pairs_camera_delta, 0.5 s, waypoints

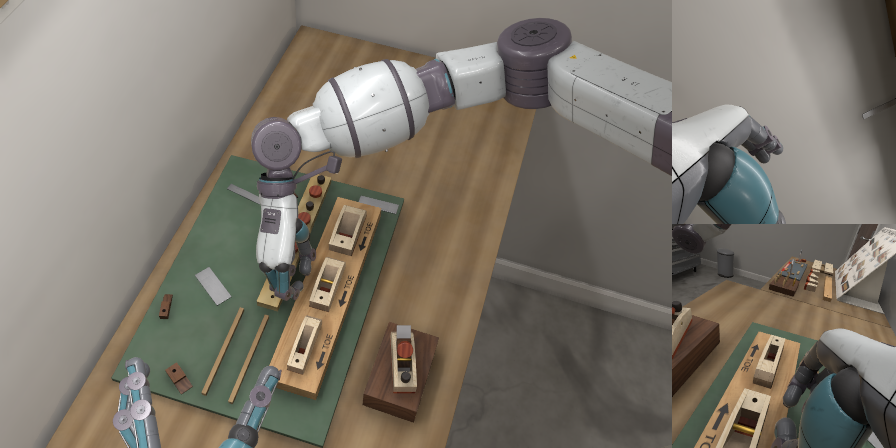R -60 100 1229, 29 65 71, -38 75 -54, 5, tips 24 40 134, 26 77 136, 9 54 93. L -143 166 744, 5 -90 43, 100 4 -3, 119, tips 22 14 152, 30 -130 154, 6 -130 154. Base. Camera 1130, 1 -58 -81

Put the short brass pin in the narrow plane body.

R: position x=-14 y=-15 z=-8 rotation rx=+11.1 ry=-6.4 rz=+11.0 grip=+1 thumb thumb_x=+0 thumb_y=+0 thumb_z=+0 index index_x=+0 index_y=+0 index_z=+0 middle middle_x=+0 middle_y=+0 middle_z=+0 | L: position x=+0 y=+0 z=-1 | base forward=-1 left=+0 turn_left=+0.0
